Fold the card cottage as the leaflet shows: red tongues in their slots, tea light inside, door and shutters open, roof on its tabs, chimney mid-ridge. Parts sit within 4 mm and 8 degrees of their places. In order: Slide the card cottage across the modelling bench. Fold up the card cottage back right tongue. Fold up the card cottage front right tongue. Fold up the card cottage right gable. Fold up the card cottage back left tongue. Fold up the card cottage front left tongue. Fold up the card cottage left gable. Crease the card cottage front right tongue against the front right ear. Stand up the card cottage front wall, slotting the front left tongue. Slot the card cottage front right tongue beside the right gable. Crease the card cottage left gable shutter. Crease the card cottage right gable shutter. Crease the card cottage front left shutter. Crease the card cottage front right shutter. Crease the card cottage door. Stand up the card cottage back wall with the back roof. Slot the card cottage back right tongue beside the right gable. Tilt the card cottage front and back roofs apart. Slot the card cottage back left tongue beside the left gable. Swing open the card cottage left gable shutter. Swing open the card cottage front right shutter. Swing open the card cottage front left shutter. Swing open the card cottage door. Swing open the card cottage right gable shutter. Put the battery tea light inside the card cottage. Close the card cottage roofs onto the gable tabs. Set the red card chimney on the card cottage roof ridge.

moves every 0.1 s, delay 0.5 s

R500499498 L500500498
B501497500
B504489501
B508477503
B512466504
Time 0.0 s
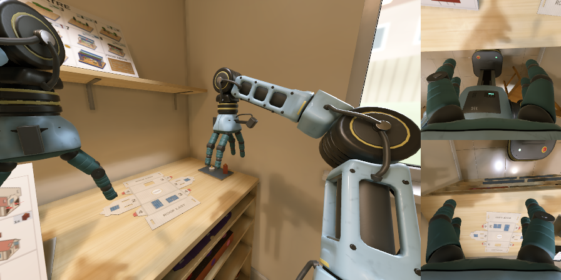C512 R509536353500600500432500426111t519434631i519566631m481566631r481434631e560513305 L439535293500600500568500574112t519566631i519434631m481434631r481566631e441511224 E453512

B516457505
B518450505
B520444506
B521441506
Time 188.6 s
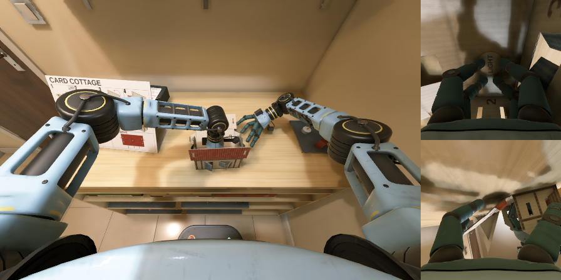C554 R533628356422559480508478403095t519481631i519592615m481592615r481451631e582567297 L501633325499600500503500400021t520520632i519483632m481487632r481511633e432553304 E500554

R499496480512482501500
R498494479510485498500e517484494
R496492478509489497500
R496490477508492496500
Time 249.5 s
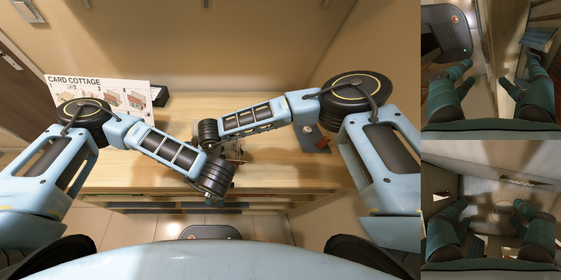C554 R496632323499598520600500507074t519454632i519545631m481545631r481453631e564544303 L501623288503598519512480597089t520567631i519462631m481462631r481523631e429558303 E500554

Lt498503499
Rt500499500 Lt500505498
Lt502506497
Rr500497500 Lt504506497
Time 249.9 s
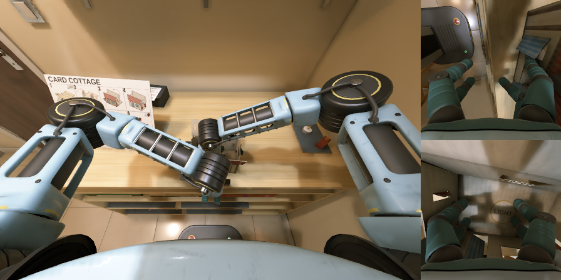C554 R496632323499598520600500507074t519455631i519545631m481545631r481453631e564544303 L499623289502598518511482598086t518564632i519462631m481462631r481523631e426557302 E500554

Lt506505497
Lt506504498
Lt505504498
Rr500498500 L499500501t502503499
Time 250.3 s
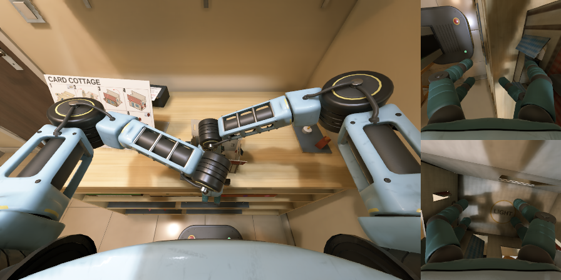C554 R496632323498598520600500507074t519455631i519545631m481545631r481453631e564544303 L499623289503598518511482598087t516566631i519462631m481462631r481523631e426557302 E500554

Rm500505500 Lt498503500
Rm500505501 Lt493502500
Lt490501500
Lt489501499
Rr500499501 Lt492501498
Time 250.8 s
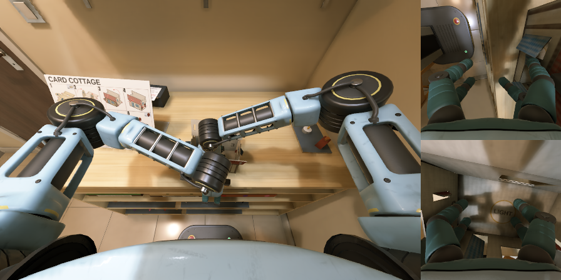C554 R496632323498598520600500507074t519455631i519545631m481545631r481453631e564544303 L499623289503598518511482598088t523567630i519462631m481462631r481523631e426557302 E500554

Rr500499500 L499500500t496501498
L495499501t498500498
Rm500505500 L491498502499500500500t498501498
Rr500500501 L487497501498500500500t498501499
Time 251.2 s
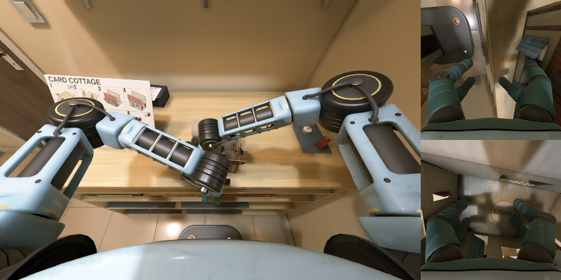C554 R496632323499598520600500507074t519455631i519545631m481545631r481453631e564544303 L499623289502598518511481598088t516566632i519462631m481462631r481523631e426557302 E500554

Rt500499501 L484498499497500500500t498501499
L483498498
L482498497497500501500
L482498498497500501500
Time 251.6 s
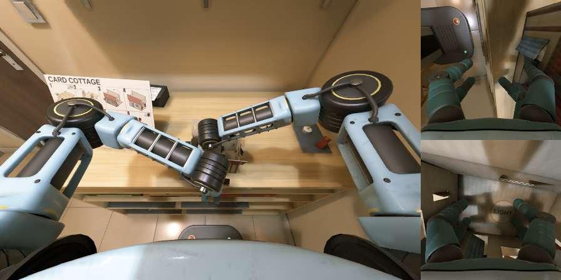C554 R496632323499598520600500507074t519455631i519545631m481545631r481453631e564544303 L498622289503598518511482598087t509566630i519462631m481462631r481523631e426557302 E500554

L483498498497500501500
Rt500500499r500501500 L483499501497500501500
L482499503497500501500
L483499506497500501500
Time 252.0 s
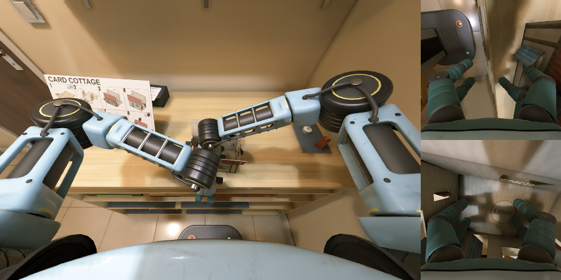C554 R495632323498598520600500507075t519454632i519545631m481546631r481454631e564544303 L494622289503599516511484598088t507566629i519462631m481462631r481523631e420556301 E500554

R501508499m500504500r500501500 L484498507497499500500
L489499506
hold
hold
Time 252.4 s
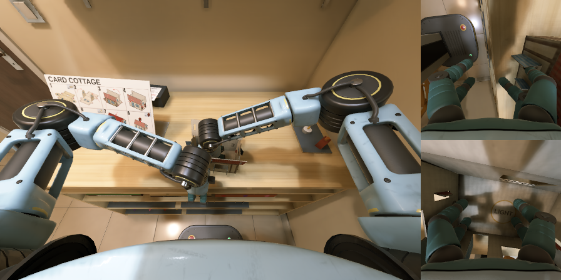C554 R496632323498598520600500507074t519455632i519545631m481546631r481454631e564544303 L488621288502599513512487599088t507567628i519462631m481462631r481523631e414556299 E500554

L500500500
L501500497
Rr500502501 L501500494
Rt500498500 L501500490
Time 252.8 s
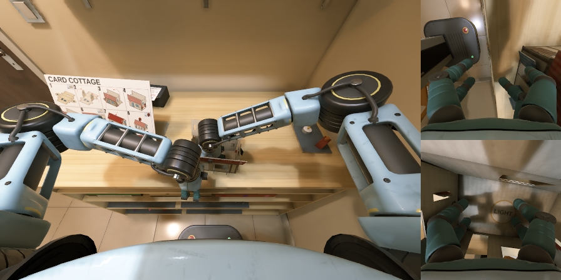C554 R496632323499598520600500507074t519455631i519545631m481546631r481454631e564544303 L483621290502600510511490599088t507566629i519462631m481462631r481523631e407555296 E500554

L501500486
Rt500498499 L500500482
L499500480e505499502
Rm500503501r500503501 L499500484
